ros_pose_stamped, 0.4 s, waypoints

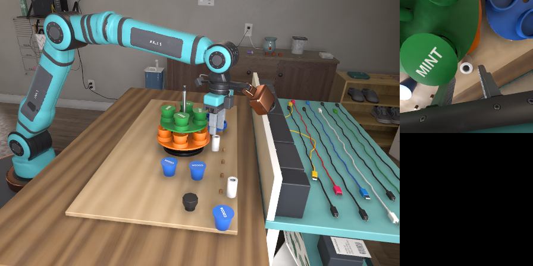R 877 -305 92, 0 -1 -100, 50 86 -1, 42. Camera 820 -1137 492, 0 89 -45, 100 2 4
pose: {position: {x: 0.8771, y: -0.3052, z: 0.0919}, orientation: {x: 0.261, y: 0.965, z: -0.003, w: 0.000}}
gripper: {position: 0.0417}

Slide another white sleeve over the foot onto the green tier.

pose: {position: {x: 0.8771, y: -0.3058, z: 0.0729}, orientation: {x: 0.261, y: 0.965, z: 0.002, w: 0.000}}
